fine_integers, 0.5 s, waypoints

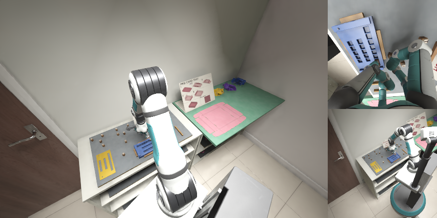R 479 -172 89, -5 -5 -100, 15 -99 4, 33, tips 0 28 100, 25 -8 109, 11 15 146, -16 22 108, -17 -6 146. Base. Camera -2 125 854, 51 -53 -67, -72 -69 0
47905,-17192,8946,30886,2370,-754,3297,0,2791,9966,2521,-843,10876,1118,1464,14643,-1562,2218,10842,-1736,-609,14619,0,0,0

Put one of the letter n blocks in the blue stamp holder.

63013,-8176,9291,30347,-7250,-192,3288,0,2792,9964,2553,-783,10942,1105,1460,14646,-1599,2194,10883,-1793,-606,14626,2,7,-1
